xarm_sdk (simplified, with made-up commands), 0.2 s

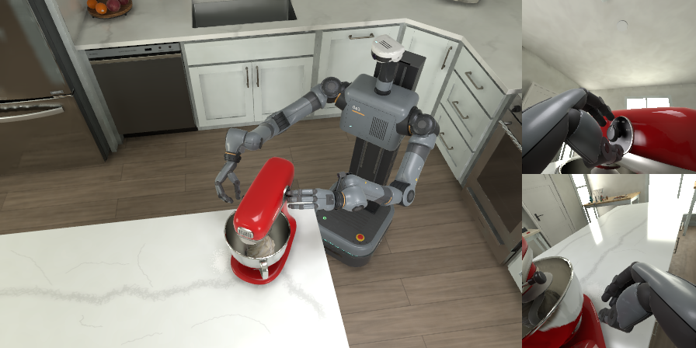R 796 -226 1080, 26 69 -68, 85 -49 -17, 11, tips 17 33 124, 25 61 125, 6 61 125, -14 61 121. L 746 -2 1202, 45 -87 -23, -62 -12 -77, 43, tips 17 -17 123, 26 -76 125, 6 -76 124, -15 -76 121. Base. Camera 1445 397 2255, -52 -39 -76, -58 81 -2
right.set_servo_cartesian([795.9, -226.0, 1079.8, -165.9, -45.3, 50.0])
right.set_gripper_position(100)
right.move_thumb(17.2, 33.2, 123.5)
right.move_index(24.8, 61.0, 124.7)
right.move_middle(5.6, 61.0, 125.1)
right.move_ring(-13.9, 61.3, 121.0)
left.set_servo_cartesian([746.0, -2.1, 1202.4, -106.2, -36.3, -143.0])
left.set_gripper_position(377)
left.move_thumb(17.0, -17.2, 123.3)
left.move_index(26.2, -76.2, 124.8)
left.move_middle(5.6, -76.3, 124.2)
left.move_ring(-15.2, -75.9, 121.1)
base.move(0.0, 0.0, 0.0)

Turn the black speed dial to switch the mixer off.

right.set_servo_cartesian([796.0, -226.5, 1079.6, -165.8, -45.3, 50.0])
right.set_gripper_position(103)
right.move_thumb(17.2, 32.8, 123.6)
right.move_index(24.5, 61.3, 124.7)
right.move_middle(5.6, 60.9, 125.1)
right.move_ring(-14.3, 62.0, 121.0)
left.set_servo_cartesian([746.0, -2.7, 1202.2, -106.3, -36.3, -143.0])
left.set_gripper_position(340)
left.move_thumb(17.0, -20.7, 123.3)
left.move_index(26.2, -72.7, 124.8)
left.move_middle(5.6, -73.8, 124.2)
left.move_ring(-15.2, -72.4, 121.1)
